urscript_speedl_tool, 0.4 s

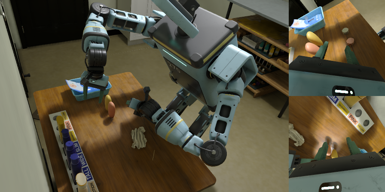R -182 721 864, -13 99 -7, -98 -11 15, 60. L 6 814 941, -35 56 75, 88 47 6, 55. Base. Camera 1598, 5 62 78, 100 -7 0

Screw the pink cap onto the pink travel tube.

speedl(in_tool([-0.162, -0.143, 0.049, 0.25, -0.10, -1.27]), a=5) # right
rq_move(116) # right
speedl(in_tool([0.043, 0.032, 0.053, -0.80, -0.53, 1.67]), a=5) # left
rq_move(128) # left
set_base([0.000, 0.000, 0.000])
